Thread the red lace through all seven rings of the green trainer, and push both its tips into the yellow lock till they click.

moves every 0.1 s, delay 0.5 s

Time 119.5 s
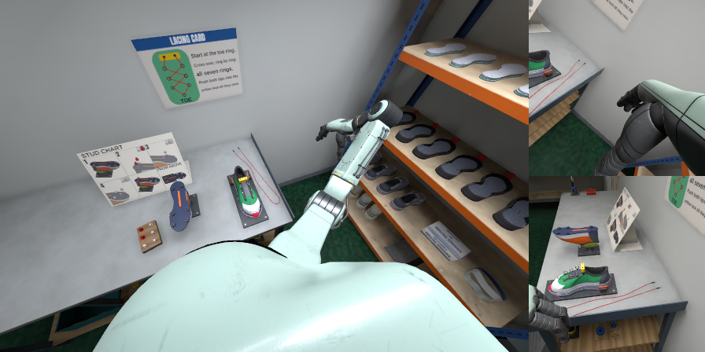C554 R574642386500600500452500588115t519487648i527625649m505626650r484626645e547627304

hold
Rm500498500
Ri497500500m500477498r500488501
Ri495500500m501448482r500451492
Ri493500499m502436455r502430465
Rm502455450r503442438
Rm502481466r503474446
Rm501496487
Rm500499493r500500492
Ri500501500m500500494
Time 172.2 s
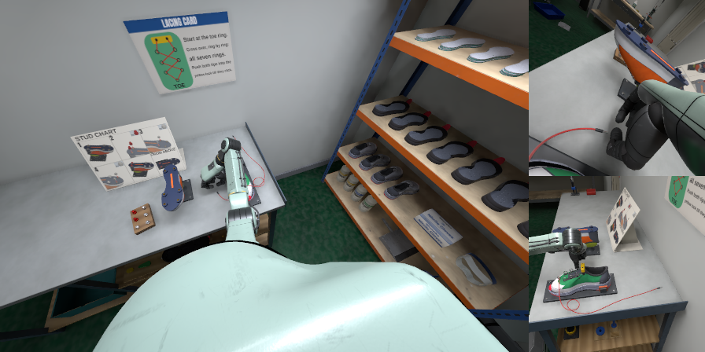C554 R438698371500600500405500468003t522540629i524572630m508552589r487548580e482647302

R502513495500488499500
R501513496500493499500
R501508498500497500500
hold
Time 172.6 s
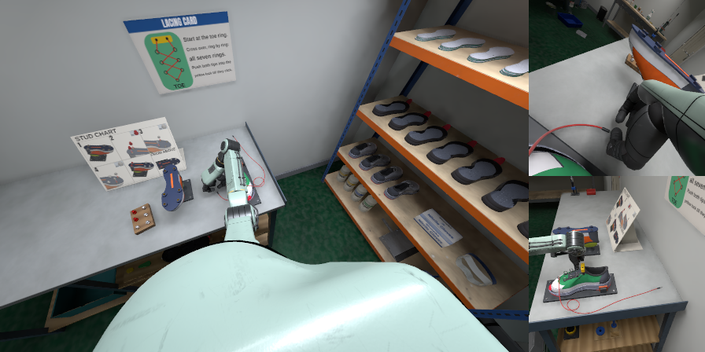C554 R439702368500600500413500450003t522540629i524572630m508552589r487548580e481645304

R500499500500500500500
hold
hold
R500502500
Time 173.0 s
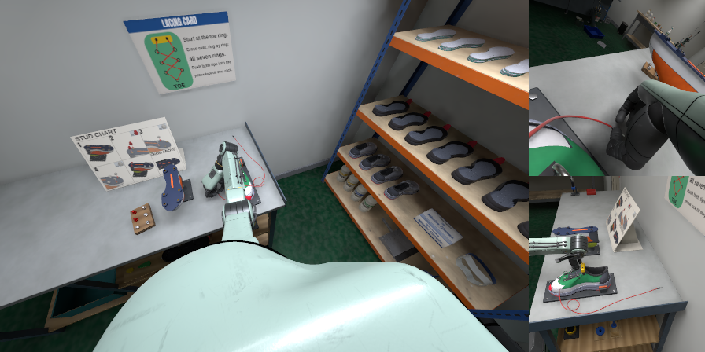C554 R440708366500600500422500437003t522540629i524572630m508552589r487548580e480643306

R500504500
R500505500
R500505500
R500505500
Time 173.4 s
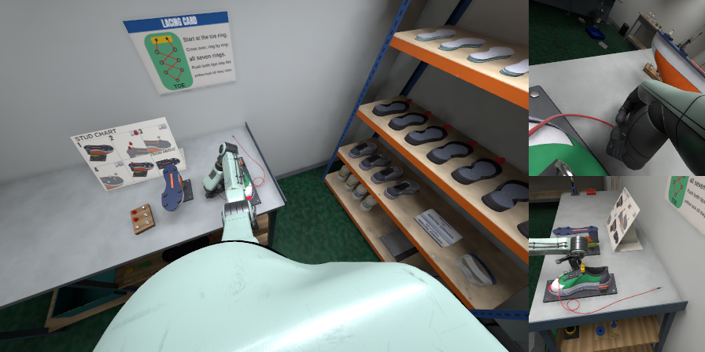C554 R440708366500600500422500437003t522540629i524572630m508552589r487548580e480643306

R500500500
hold
Rt500503499i500498499m500500498r500500498
Rt501505498i501496499m500500496r500500496
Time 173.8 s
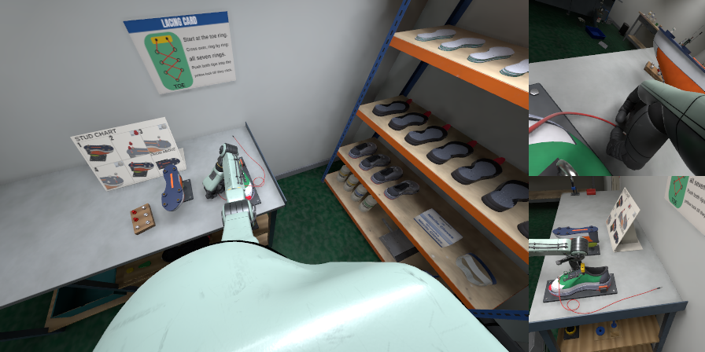C554 R440710366500600500422500437003t522540628i524572630m508552589r487548580e480643306

hold
Ri500497499m500500496r500500496
Rt500496502i499503502m500500499r500500499
Ri499504502m500500503r500500504
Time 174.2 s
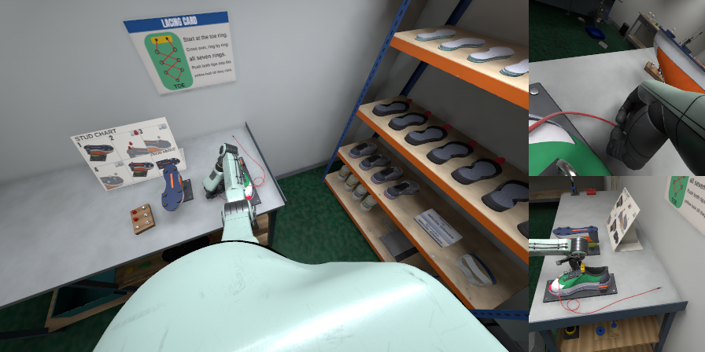C554 R440710366500600500422500437002t522541628i524572630m508552589r487548579e480643306

Rm500499504r500500505
Rm500500503
Rt500503500i500499501m500501502
R500501500t499506500i500496501
